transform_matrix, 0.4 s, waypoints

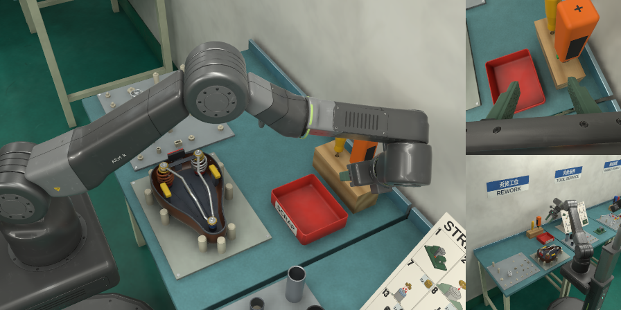R 721 -201 181, 15 62 -77, 97 -26 -1, 66. Base. Camera 145 -737 1002, 31 63 -72, 89 -45 -1
matrix: 0.204 0.967 0.154 0.721 0.743 -0.256 0.618 -0.201 0.637 -0.011 -0.771 0.181; gripper: 0.066
base: 0.000 0.000 0.000

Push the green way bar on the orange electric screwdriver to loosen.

matrix: 0.143 0.980 0.139 0.771 0.702 -0.200 0.683 -0.197 0.697 0.000 -0.717 0.175
